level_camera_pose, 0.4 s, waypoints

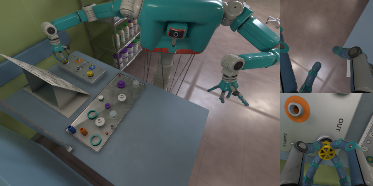R -529 650 770, 3 100 -9, -87 -2 -49, 25, tips 0 -19 123, 20 0 123, 0 20 124, -18 0 123. L 487 585 403, 27 92 -28, -78 4 -63, 36, tips 0 25 124, 96 0 108, 0 -24 123, -96 0 108. Base. Camera 1578, 3 81 59, 100 -3 0
R368663442503600491413498451025t500500500i500500500m500500500r500500500 L622646351527592472422504437036t500500500i500500500m500500500r500500500 B500500500

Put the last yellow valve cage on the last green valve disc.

Rt500498500r499500500 Li499500500m500499500
